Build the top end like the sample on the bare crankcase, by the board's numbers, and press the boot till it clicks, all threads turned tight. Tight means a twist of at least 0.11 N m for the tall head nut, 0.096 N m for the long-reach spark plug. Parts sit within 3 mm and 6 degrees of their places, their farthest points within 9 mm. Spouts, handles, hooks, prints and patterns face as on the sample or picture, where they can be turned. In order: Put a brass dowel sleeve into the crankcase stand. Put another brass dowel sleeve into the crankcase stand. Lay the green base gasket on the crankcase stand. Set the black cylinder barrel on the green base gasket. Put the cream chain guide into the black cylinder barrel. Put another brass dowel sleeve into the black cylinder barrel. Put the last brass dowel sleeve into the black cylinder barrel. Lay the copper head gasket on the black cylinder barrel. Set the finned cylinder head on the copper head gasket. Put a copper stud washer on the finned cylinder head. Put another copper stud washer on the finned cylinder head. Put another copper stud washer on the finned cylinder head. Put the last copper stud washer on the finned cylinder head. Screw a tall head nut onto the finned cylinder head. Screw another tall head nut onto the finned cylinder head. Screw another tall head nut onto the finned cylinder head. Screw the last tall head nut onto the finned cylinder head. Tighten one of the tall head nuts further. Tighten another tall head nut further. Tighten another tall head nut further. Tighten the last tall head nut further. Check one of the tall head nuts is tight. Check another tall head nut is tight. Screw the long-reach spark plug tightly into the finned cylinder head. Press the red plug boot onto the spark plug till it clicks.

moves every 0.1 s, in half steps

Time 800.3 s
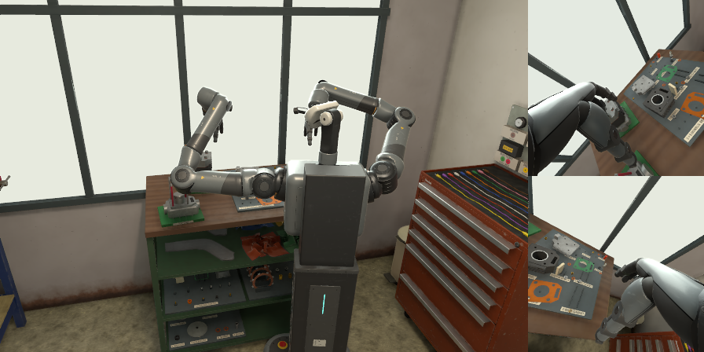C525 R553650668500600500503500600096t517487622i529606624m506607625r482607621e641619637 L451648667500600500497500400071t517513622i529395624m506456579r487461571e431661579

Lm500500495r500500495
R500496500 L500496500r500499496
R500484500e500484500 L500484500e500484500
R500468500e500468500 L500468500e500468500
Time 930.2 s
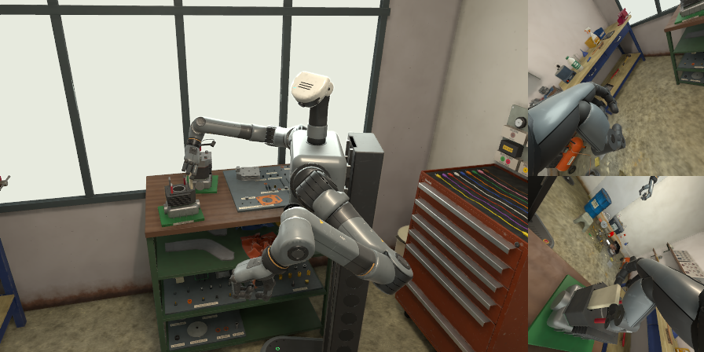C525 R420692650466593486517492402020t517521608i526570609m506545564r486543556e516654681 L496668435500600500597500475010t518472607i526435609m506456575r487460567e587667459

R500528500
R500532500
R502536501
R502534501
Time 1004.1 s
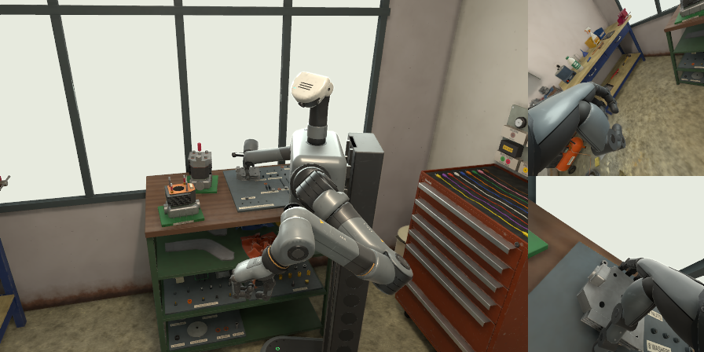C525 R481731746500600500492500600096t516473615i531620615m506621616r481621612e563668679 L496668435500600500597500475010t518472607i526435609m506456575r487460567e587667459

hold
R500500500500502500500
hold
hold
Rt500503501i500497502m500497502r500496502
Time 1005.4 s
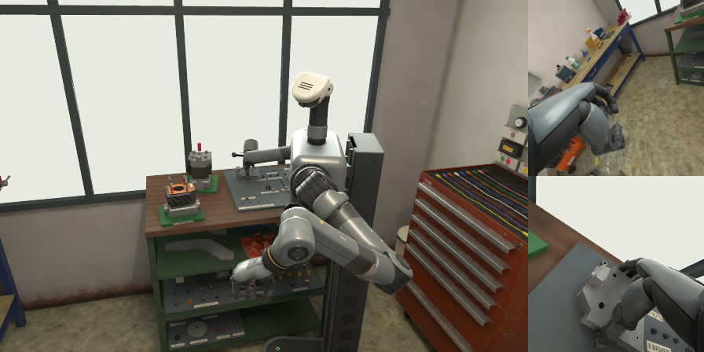C525 R481731746500600500492500600096t517482619i530615618m506611623r482611619e563667679 L496668435500600500597500475010t518472607i526435609m506456575r487460567e587667459

Rt500527506i499485505m500492501r500495502
Rt500531505i499485504m500490501r500494502
Rt500530505i499486505m500489502r500493502
R500502500i499486505
Ri499486505
R500500500t499529504i499485504
R500498500
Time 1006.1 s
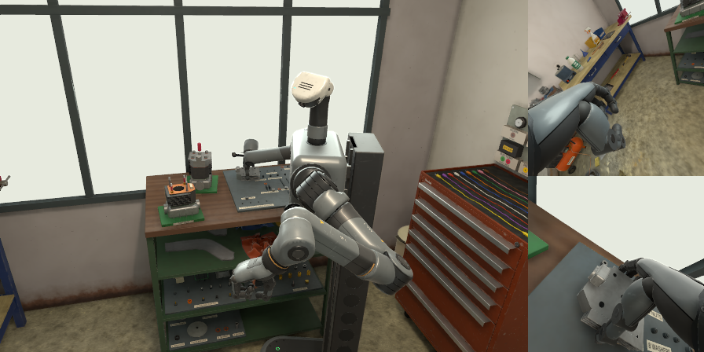C525 R481731746500600500492500600096t518486620i530612619m506611622r482612619e563667679 L496668435500600500597500475010t518472607i526435609m506456575r487460567e587667459

R500492500
R499486502t499527504i499484505m500487502
R499474502
R498458499
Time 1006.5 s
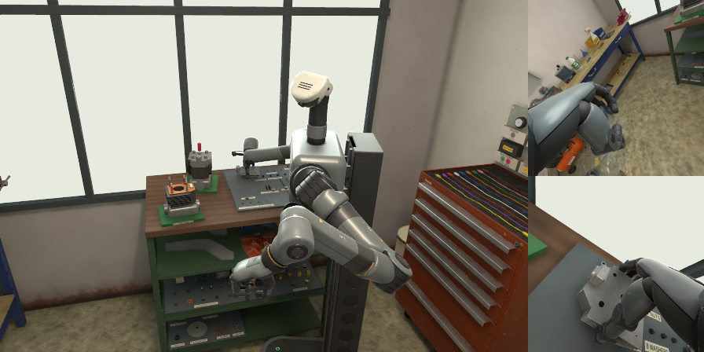C525 R481729746500600499492501600096t518486621i530613619m506612622r481612619e563666679 L496668436500600500597500475010t518472607i526435609m506456575r487460567e587667459

R499432497
R499404497
R499382497e513460513
R498374495502496501500t498527503i500483505e513458513
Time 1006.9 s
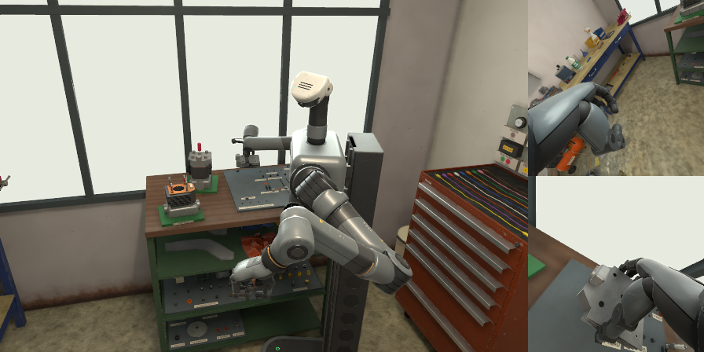C525 R481709746500600500492500600096t518486621i530613619m506612622r481612619e566660681 L496668435500600500597500475010t518472607i526435609m506456575r487460567e586667459

R487386483500480500500i500483505m500486502e514462509
R475402468500464500500t498526503i500483505e515470505
R467424455501450498500i500483505e516478501
R463442447501440498500i500483505e515486499
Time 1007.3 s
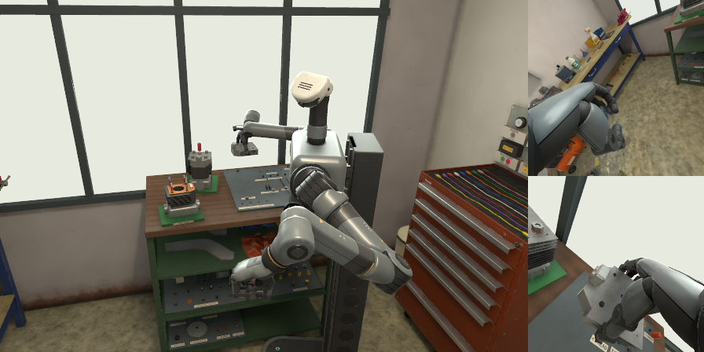C525 R475692739500600500463500593096t517487621i530613619m506612622r481612619e569654682 L496668435500600500597500475010t518472607i526435609m506456575r487460567e586667459

R460456444500438500500i500483505e511488499
R457462441500436500500i500483505e504490501
R455468440500438500500t498525503i500483505e499488504
R455470440498438499500i500483505
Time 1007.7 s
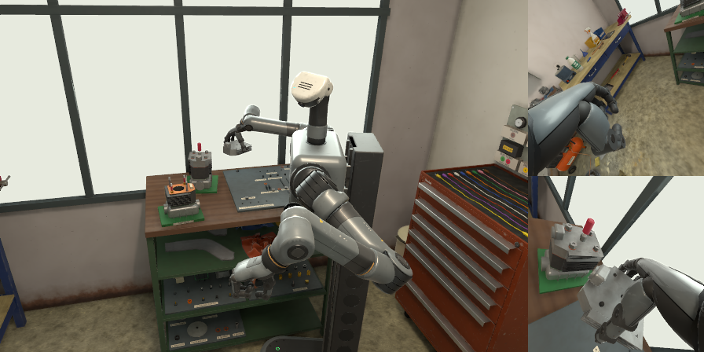C525 R466685726500600500424500565096t517487621i530613619m506612622r481612619e570652683 L496668435500600500597500475010t518472607i526435609m506456575r487460567e587667459

R456472438498438499500i500483505
R454474438500438500500i500483505
R454478436500438500500t497525503i500483505r501491503
R454480436500438500500i500483505
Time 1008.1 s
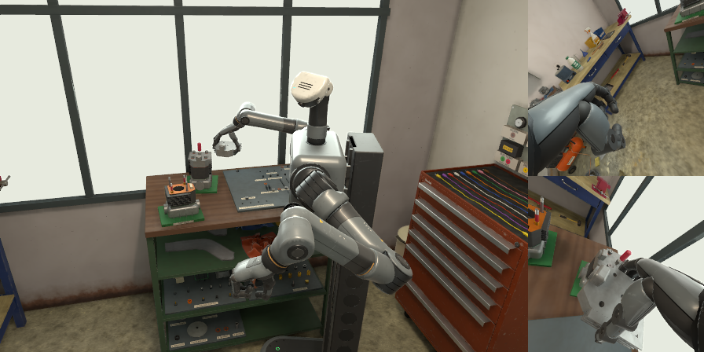C525 R456682713501600500403501524096t517487621i530613619m506612622r481612619e566649685 L496668435500600500597500475010t518472607i526435609m506456575r487460567e587667459

R453480435499436502500i500483505
R453480435497436501500i500483505
R454482436498438499500t498524503i500482505
R453484433500438500500i500482505
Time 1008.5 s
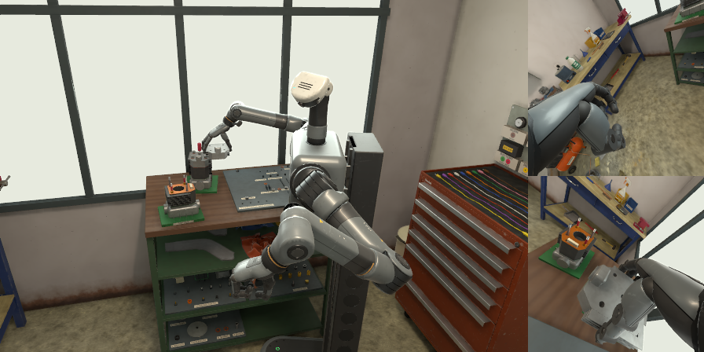C525 R446679699501600500403500476096t517487621i530613619m506612622r481612619e556646687 L496668435500600500597500475010t518472607i526435609m506456575r487460567e587667459

R455484434500438500500i500482505
R455484434500438500500i500483505
R455484434499438502500i500483505
R454486436497438501500i500483505m500485502
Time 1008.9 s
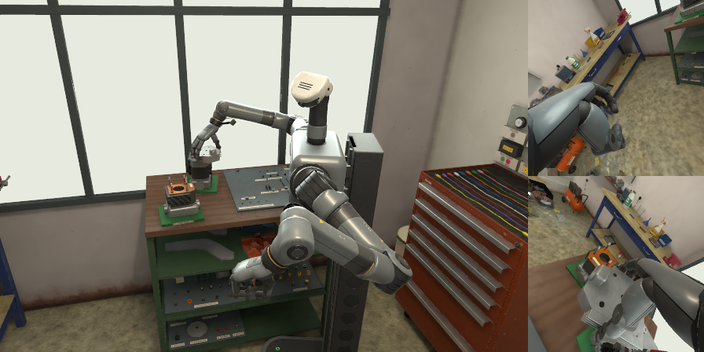C525 R436678685500600500425500434096t517487621i530612619m506612622r481612619e541643689 L496668435500600500597500475010t518472607i526435609m506456575r487460567e587667459

R455488434498438499500i500483505r500490503
R455488434500438500500i500482505
R456488432499438502500i500482505
R454488431499438502500i500482505
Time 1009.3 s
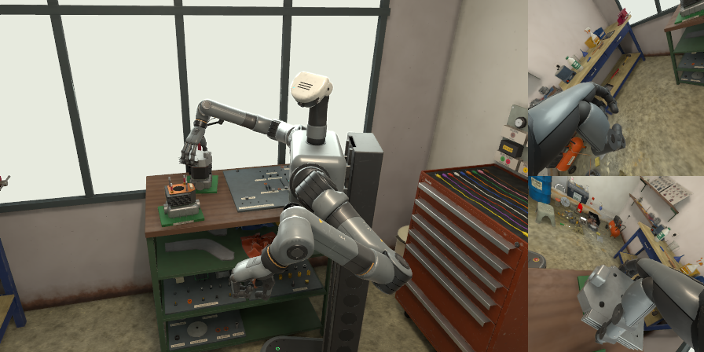C525 R427677673501600500458500409096t517487621i530612619m506612622r481612619e520647684 L496668435500600500597500475010t518472607i526435609m506456575r487460567e587667459

R454490429499438502500t498523503i500482505r500490503
R456492430499438502500i500482505r500490503
R458496433500438500500i500482505r500490503
R458502433500440500500i500482505r500490503e409472439
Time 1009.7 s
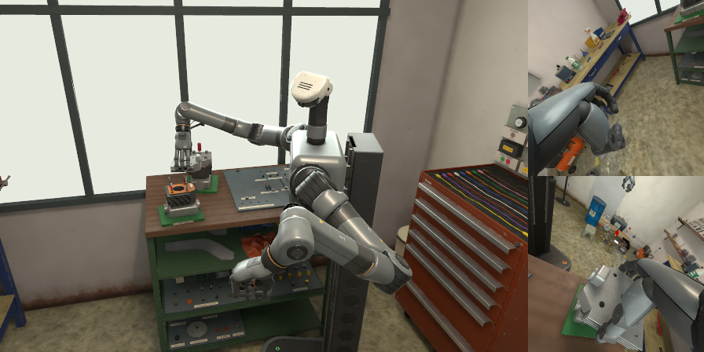C525 R416678657501600499511499401096t517487621i530612619m506612622r481612619e497648673 L496668435500600500597500475010t518472607i526435609m506456575r487460567e587667459

R462514438501452503500i500482505r500490503e432464451
R469520449501466503500i500482505r500490503e450478455
R483518469499480502500i500482505r500490503e467496467
R494512487499492502500i500482505r500490503e486498487
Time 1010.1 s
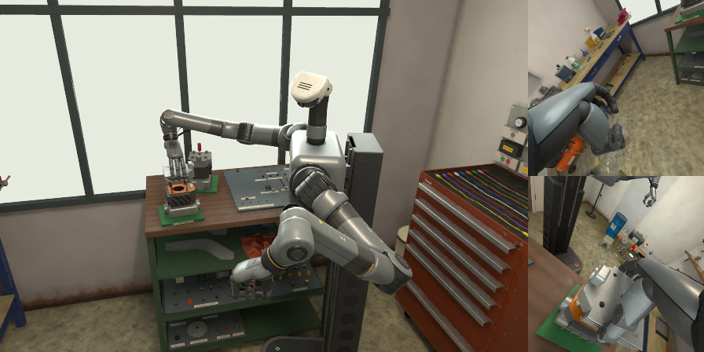C525 R410684647501600500533500406096t517487621i530612619m506612622r481612619e486644663 L496668435500600500597500475010t518472607i526435609m506456575r487460567e587667459

R501504498i500482505r500490503
R502498501499500502500i500482505r500490503
R503494499t499522503i500482505r500490503
Ri500482505r500490503
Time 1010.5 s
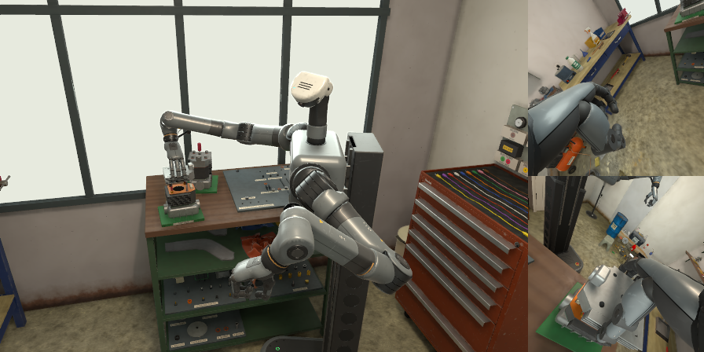C525 R410685648500600500533500406096t517487621i530612619m506612622r481612619e485644662 L496668435500600500597500475010t518472607i526435609m506456575r487460567e587667459

Ri500482505r500490503
Rt498522503i500482505r500490503
Ri500482505r500490503
Ri500482505r500490503
R503490499i500482505r500490503
R503488497i500482505r500490503
Ri500482505r500490503
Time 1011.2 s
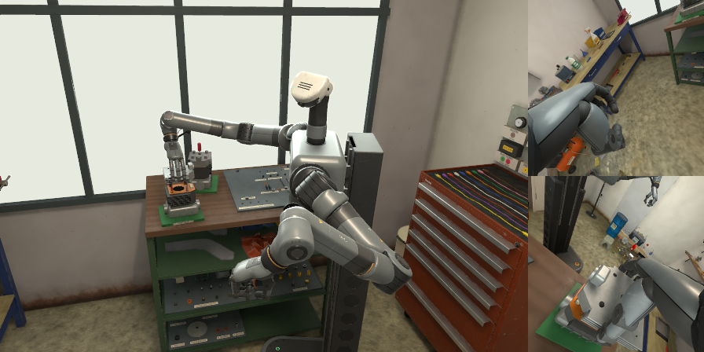C525 R410685647500600500533500406096t517486621i530612619m506612622r482612619e486644663 L496668435500600500597500475010t518472607i526435609m506456575r487460567e586667459

Ri500482505r500490503
Ri500482505r500490503
Rt498521503i500482505r500490503
R503496499499498502500i500481505r500490503
R504500499499498504500i500482505r500490503
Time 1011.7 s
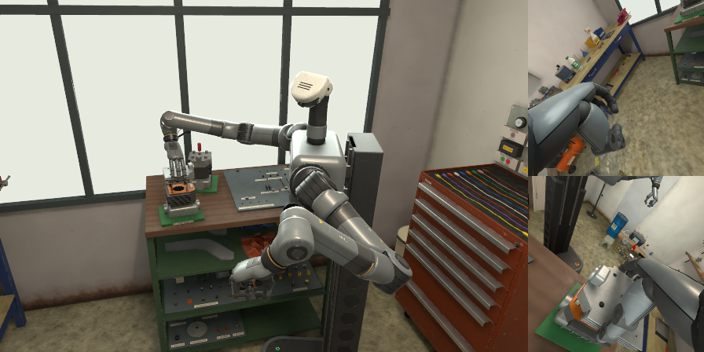C525 R410685647500600500534500406096t517486621i530612619m506612622r482612619e486644663 L496668435500600500597500475010t518472607i526435609m506456575r487460567e587667459

R505502498498498506500i500482505r500490503
R505502498i500482505r500490503
R503502499i500482505r500490503
R502504501499500502500i500482505r500490503
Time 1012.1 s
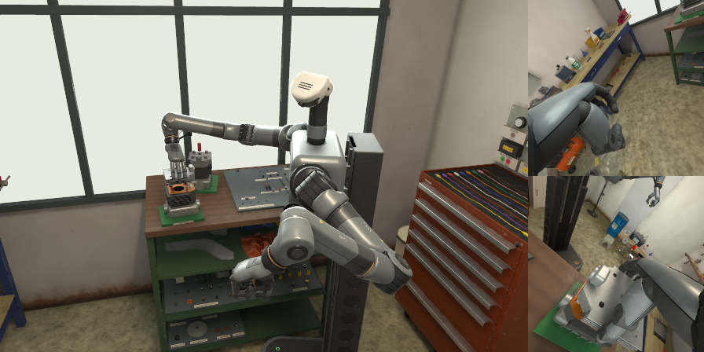C525 R411687647498600499534500406096t517486621i530612619m506612622r482612619e487646664 L496668435500600500597500475010t518472607i526435609m506456575r487460567e587667459

R501504498i500482505r500490503
R503504499i500482505r500490503
R503502499i500482505r500490503
R503502499t498521503i500482505r500490503
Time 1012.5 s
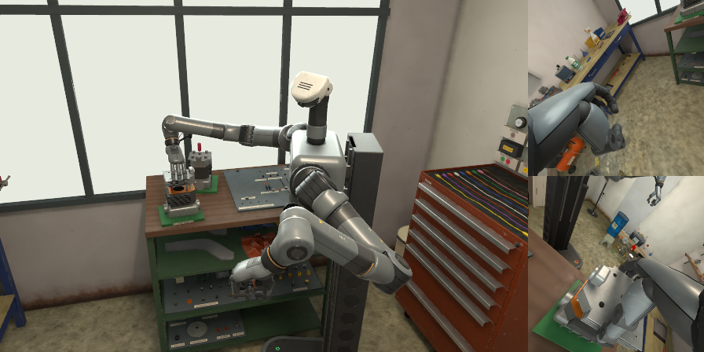C525 R410690647497600499534500406096t517486621i530612619m506612622r482612619e487647664 L496668435500600500597500475010t518472607i526435609m506456575r487460567e587667459

R503502499i500482505r500490503
R503504499i500481506m500485503r500490503
R503492499i500481506r500490503
Ri500481506r500490503
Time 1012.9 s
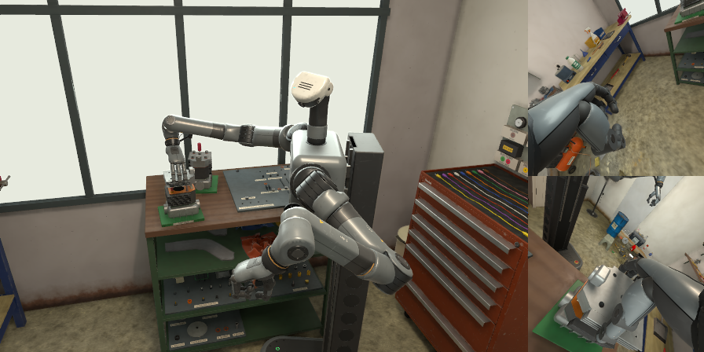C525 R411690647497600498534499406096t517486621i530612619m506611623r482612619e487647663 L496668435500600500597500475010t518472607i526435609m506456575r487460567e587667459

Ri500481505r500490503
Ri500481505r500490503
Ri501481505r500490503
Ri501481505r500490503
Ri501481505r500490503
R503490499i501481505r500490503
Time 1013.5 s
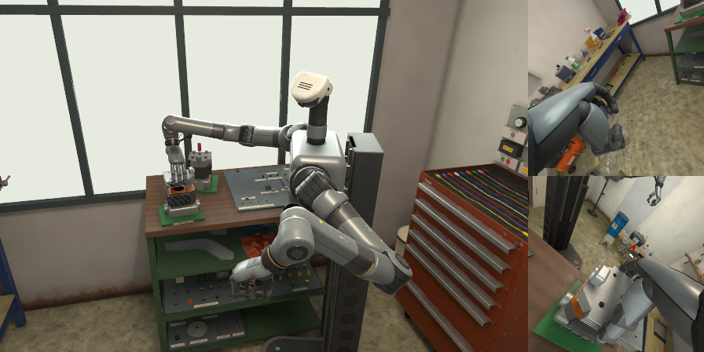C525 R410690647497600499534500406096t517486621i530612619m506611623r482611619e487647664 L496668435500600500597500475010t518472607i526435609m506456575r487460567e587667459

R503490497i501481505r500490503
R502492494i501481505r500490503
R504494495t497521503i501481505r500490503
R504494501i501482505r500490503
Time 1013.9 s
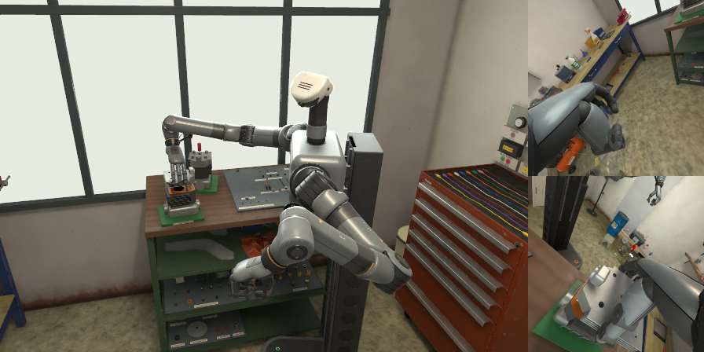C525 R411690647497600499534500406096t518486621i530612619m506611623r482611619e488647664 L496668435500600500597500475010t518472607i526435609m506456575r487460567e586667459

R503494503i501482505r500490503
R498494499i501481505r500490503
R496494494i501481505r500490503
R504494495i501481505r500490503
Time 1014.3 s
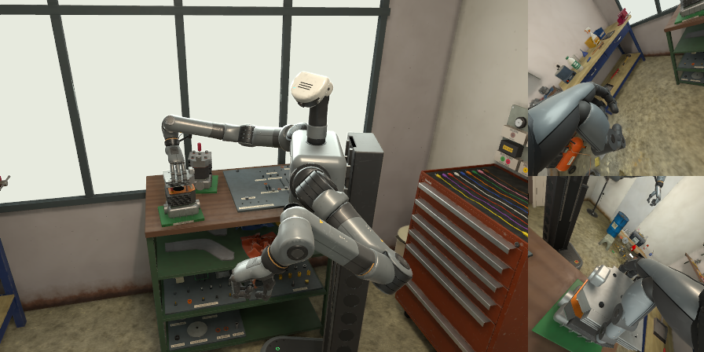C525 R410690647497600499534500406096t517485620i530611619m506611623r482611619e487647663 L496668435500600500597500475010t518472607i526435609m506456575r487460567e587667459

R510494497i501481505r500490503
R506494502i501482505r500490503
R499496502i501482505r500490503
R498496495i501481505r500490503
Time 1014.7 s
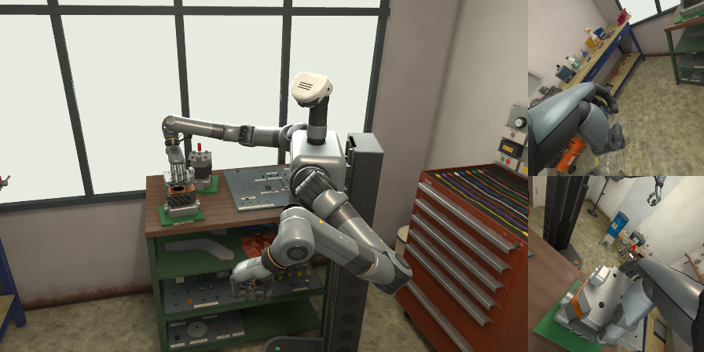C525 R410690648497600498534499406096t517485620i530611619m506611623r482611619e487647663 L496668435500600500597500475010t518472607i526435609m506456575r487460567e587667459

R501494492i501481505r499490503
R506494496i501481505r499490503
R508494501i501482505r499490503
R502494501i501481505r499490503
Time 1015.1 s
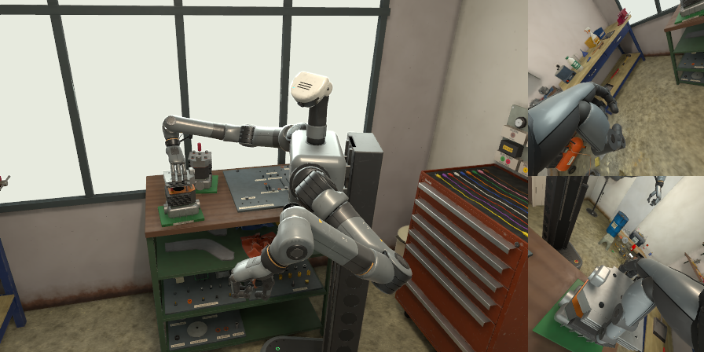C525 R410690648497600498534499406096t517485620i530611619m506611623r482611619e488648664 L496668435500600500597500475010t518472607i526435609m506456575r487460567e587667459

R498492499i501481505r499490503
R501492496i501481505r499490503
Ri501481505r499490503
Ri501481505r499490503
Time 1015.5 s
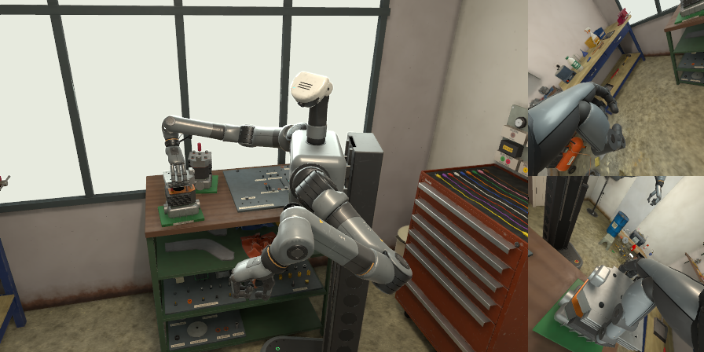C525 R410691647497600499534500406096t517485620i530611619m506611623r482611619e487648663 L496668435500600500597500475010t518472607i526435609m506456575r487460567e587667459

R503492497i501481505r499490503
Ri501481505r499490503
Ri501481505r499490503
R503494497i501481505r499490503
R503498497i501481505r499490503
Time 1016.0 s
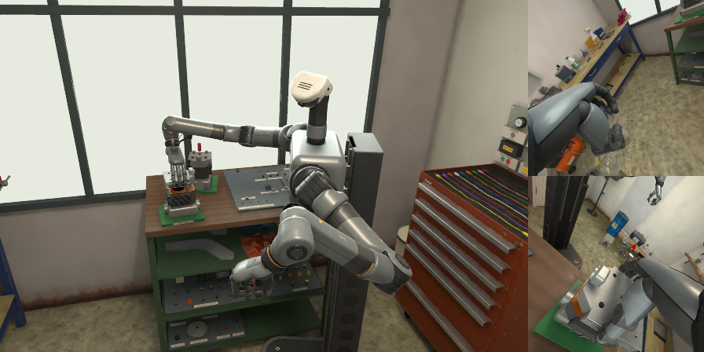C525 R410691648497600499534500406096t517485620i530611619m506611623r482611619e487648663 L496668435500600500597500475010t518472607i526435609m506456575r487460567e586667459

R503502497i501481505r499490503
R503504497i501481505r499490503
R503506497i501481505r499490503
R503506497i501481505r499490503
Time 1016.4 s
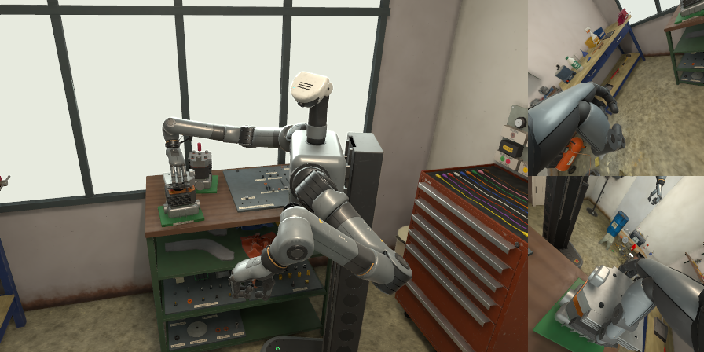C525 R410693648497600499534500406096t517485620i530611619m506611623r482611619e487649663 L496668435500600500597500475010t518472607i526435609m506456575r487460567e586667459

R503506497i501481505r499490503
R503506497i501481505r499490503
R503492497i501481505r499489503
Ri502481505r499489503
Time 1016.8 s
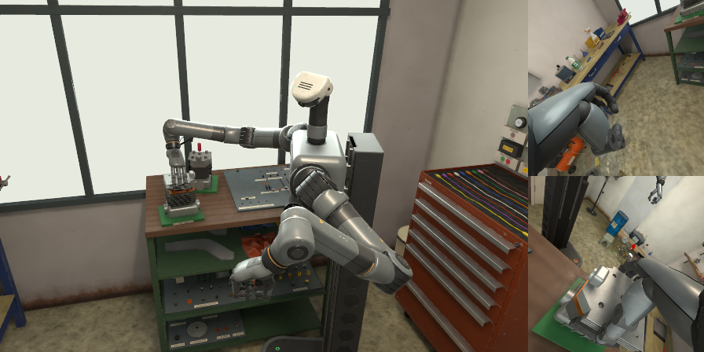C525 R410694648496600498534499406096t517485620i530611619m506611623r482611619e488649663 L496668435500600500597500475010t518472607i526435609m506456575r487460567e587667459

Ri502481505r499490503
R503492497i502481505r499490503
Ri502481505r499490503
Ri502481505r499490503
R501492496i502481506r499490503
R501490496i502481506r499490503
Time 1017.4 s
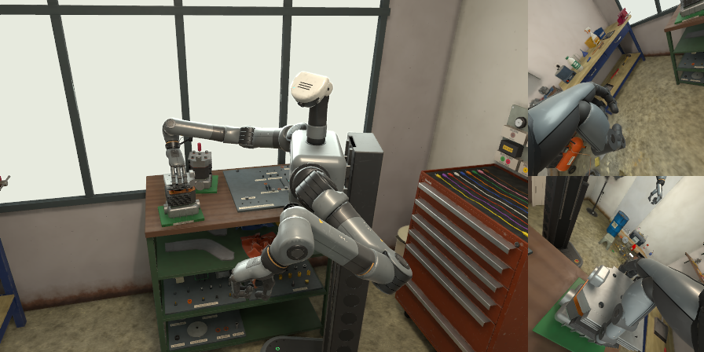C525 R410693648497600498534499406096t517485620i530612619m506611623r482611619e487649663 L496668435500600500597500475010t518472607i526435609m506456575r487460567e587667459

R501488496i502480505r499490503
R502490494i502480505m499486502r499490503
R502492494i502480505m499486502r499490503
R504494499i502481505m499486502r499490503
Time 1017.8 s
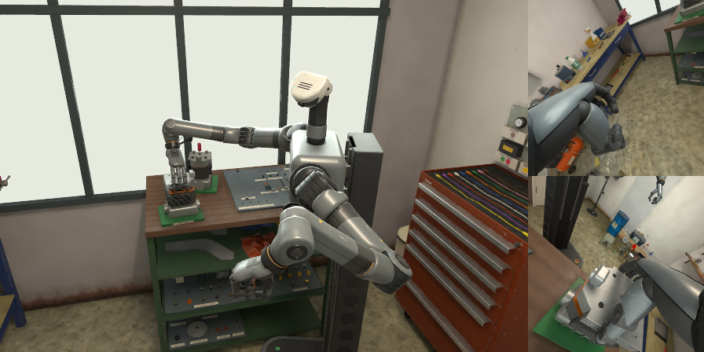C525 R410693647497600499534500406096t517485620i530611620m506611623r482611620e487649663 L496668435500600500597500475010t518472607i526435609m506456575r487460567e586667459

R503494503i502481505m499486502r499490503
R498492499i502480505m499486502r499490503
R498492495i502480505m499486502r499489503
R504492495i502480505m499486502r499489503
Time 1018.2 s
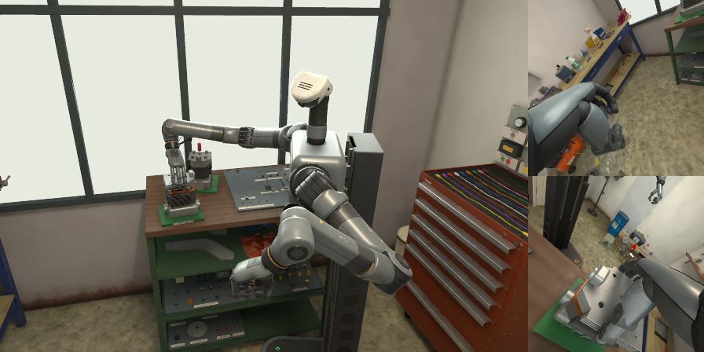C525 R410693647497600499534500406096t518485620i530611620m506611623r482611620e487649663 L496668435500600500597500475010t518472607i526435609m506456575r487460567e587667459

R508494496i502480505m499486502r499490503
R504494501i502481505r499490503
R499492502i502481505r499490503
R499492497i502480505r499489503
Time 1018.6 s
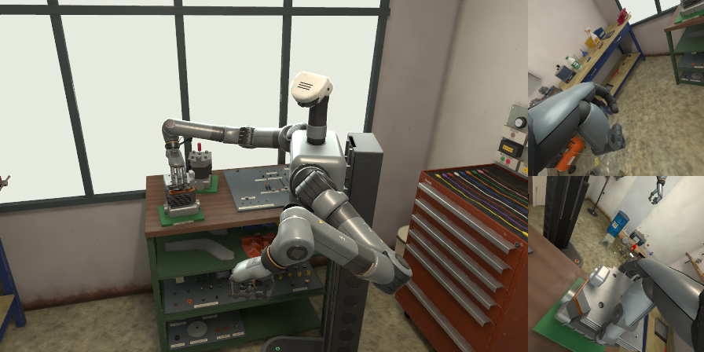C525 R410694648497600499534500406096t517485620i530611619m506611623r482611620e487649663 L496668435500600500597500475010t518472607i526435609m506456575r487460567e587667459

R501492492i502480505r499489503
R505492498i502480505r499489503
R508492503i502481505r499490503
R502492501i502480505r499490503
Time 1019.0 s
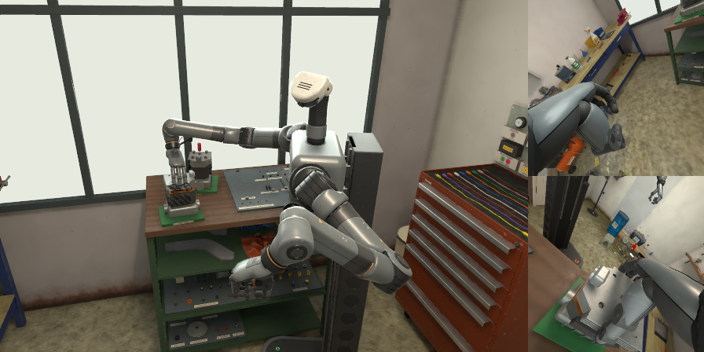C525 R410694648497600499534500406096t517485620i530611620m506611623r482611620e487649663 L496668435500600500597500475010t518472607i526435609m506456575r487460567e587667459

R496492499i502480505r499489503
R499492497i502480505r499489503
R503494497t496522503i502480505r499489503
Ri502480505r499489503
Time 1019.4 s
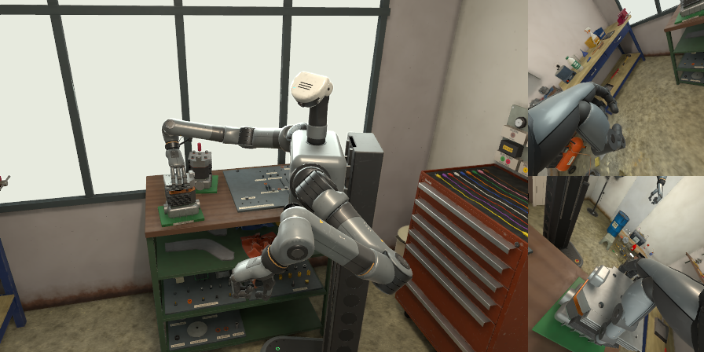C525 R410694647497600499534500406096t517485620i530611620m506611623r482611620e487649663 L496668435500600500597500475010t518472607i526435609m506456575r487460567e587667459

Ri502480505r498489503
Ri502480505r498489503
Ri502480505r498489503
R503492499i503480505r498489503
R503496499i503480505r498489503
R503502499i503480505r498489503
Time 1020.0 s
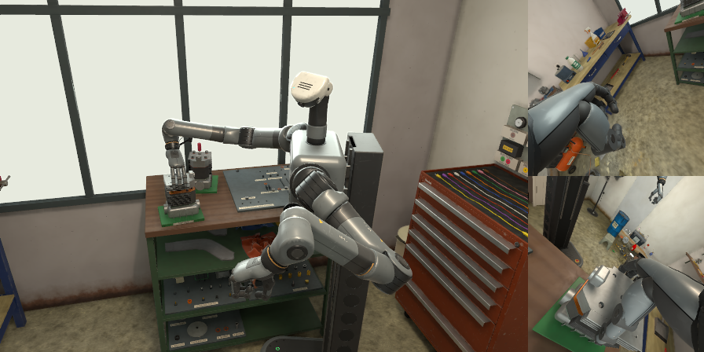C525 R410694647497600499534500406096t517485620i530611620m506611623r482611620e487649663 L496668435500600500597500475010t518472607i526435609m506456575r487460567e587667459

R503504499i503480505r498489503
Ri503480505r498489503
Ri503480505r498489503
Ri503480505r498489503
Ri503480505r498489503
Ri503480505r498489503
Ri503480505r498489503
R501494498i503480505r498489503
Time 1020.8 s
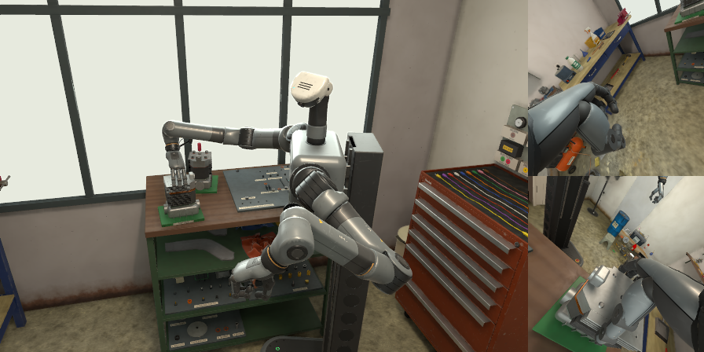C525 R410696647497600499534500406096t517485620i530611620m506611623r482611620e487650662 L496668435500600500597500475010t518472607i526435609m506456575r487460567e587667459

Ri503480505r498489503
R501496498i503480505r498489503
R501500498i503480505r498490503
R501506498i503480505r498490503
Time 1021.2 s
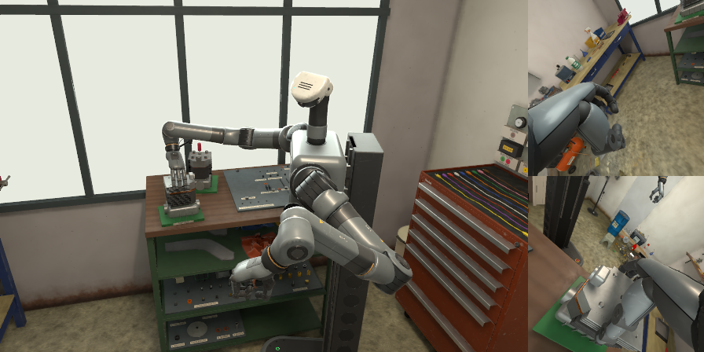C525 R410697647497600499534500406096t517485620i530611619m506611623r482611620e487650662 L496668435500600500597500475010t518472607i526435609m506456575r487460567e587667459

R501508498i503480505r498489503
R501510498i503480505r498489503
R501512498i503480505r498489503
R501514498i503480505r498489503
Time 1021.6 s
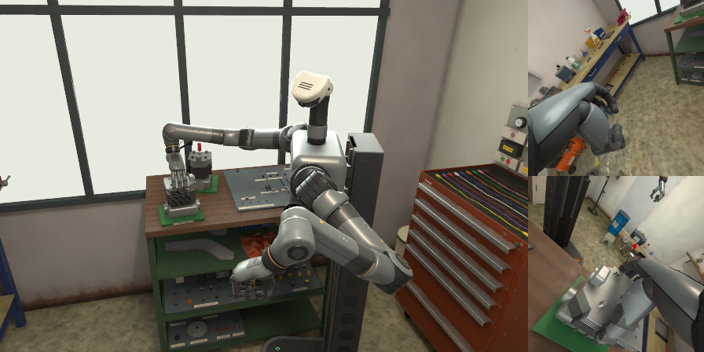C525 R410698647497600498534500406096t517485620i530611619m506611623r482611620e487651662 L496668435500600500597500475010t518472607i526435609m506456575r487460567e586667459

R501518498i503480506m499486502r498489503
R501522498i503480506m499486502r498490503
R501528498i503480506m499486502r498490503
R501532498t500530504i499485504m500489501r501492502
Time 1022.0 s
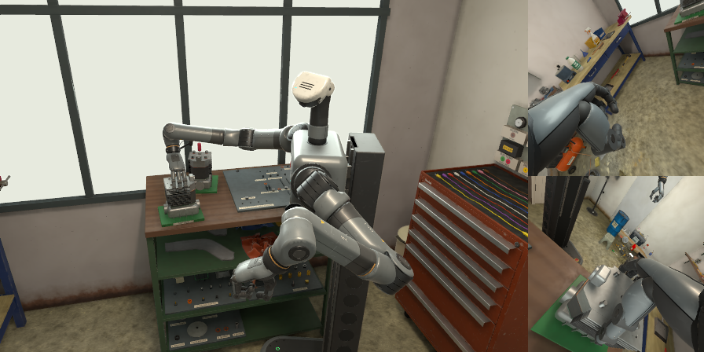C525 R410699647496600498534499406096t517485620i530612619m506611623r482611620e486651661 L497668435500600500597500475010t518472607i526435609m506456575r487460567e586667459

R501536498
R501538498
Ri499485505r500493502
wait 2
R501518496t500519504i499490504m500493502r500495501
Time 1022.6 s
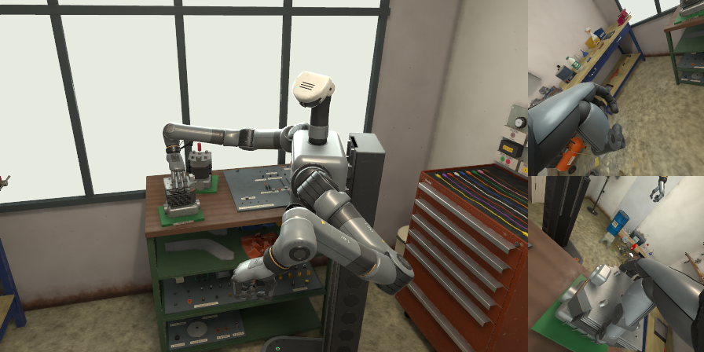C525 R410699648496600498534499406096t517486621i530612619m506612622r482612619e486651661 L497668435500600500597500475010t518472607i526435609m506456575r487460567e586667459

R501498496t500504501i500497501m500498500r500499500
R501494496t500499500i500500499m500501500r500501500
Rt499498499i500501499m500501499r500501499
Rt499499499i500502499m500502499r500502499
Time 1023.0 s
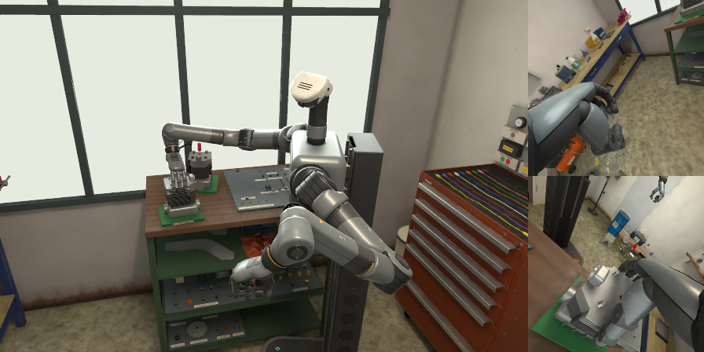C525 R410698647497600498534500406096t517482619i530613618m506613622r481613618e487651662 L496668435500600500597500475010t518472607i526435609m506456575r487460567e587667459

R503496499t499499499i500503498m500503498r500503498
R500496500t500492497i501507496m500507495r499508495
R500490500t500491496r499506495
R502476501t500492496
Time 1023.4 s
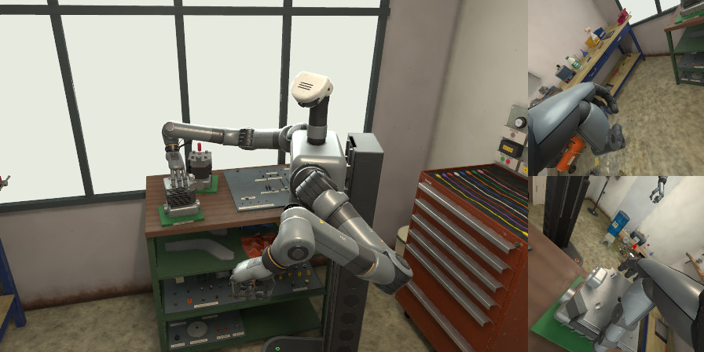C525 R410696647497600498535500406096t517474616i531620614m506619617r481620613e487651662 L496668435500600500597500475010t518472607i526435609m506456575r487460567e587667459

R502462501t500497498i500500501r500501499 L500500500
R502452501t499500500i500498502
R500446500t500499500
R499454502e496476505
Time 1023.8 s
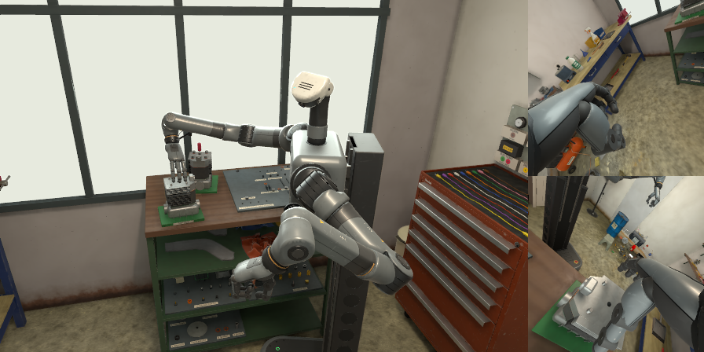C525 R410685647497600499534500406096t517475616i530619616m506620617r481620613e487647663 L496668435500600500597500475010t518472607i526435609m506456575r487460567e587667459

R500466500
R500478500
R500488500
hold
